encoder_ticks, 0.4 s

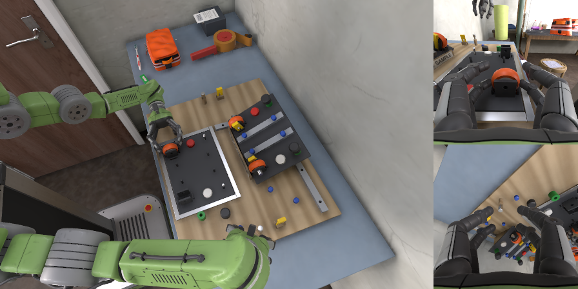R joints 25 -11 90 27 61 -125 -114, 537 -325 177, 21 23 -95, -74 67 0, 40, tips 18 -28 146, 18 28 146, -18 28 146, -18 -28 147. L joints 24 -14 58 21 126 -140 25, 410 95 73, -2 -99 -13, -100 2 0, 55, tips 18 36 146, 18 -35 147, -18 -33 146, -18 33 146. Torso joints 718. Base. Camera 477 -405 856, 11 48 -87, 93 -35 -8
2327,1927,3074,2357,2747,622,747,40,18,-28,146,18,28,146,-18,28,146,-18,-28,147,2316,1893,2708,2284,3487,450,2328,55,18,36,146,18,-35,147,-18,-33,146,-18,33,146,718,0,0,2048

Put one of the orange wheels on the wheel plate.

2327,1927,3075,2357,2746,622,747,40,18,-28,146,18,28,146,-18,28,146,-18,-28,146,2316,1892,2708,2284,3486,451,2329,71,18,44,146,18,-43,146,-18,-32,145,-18,32,145,718,0,0,2048
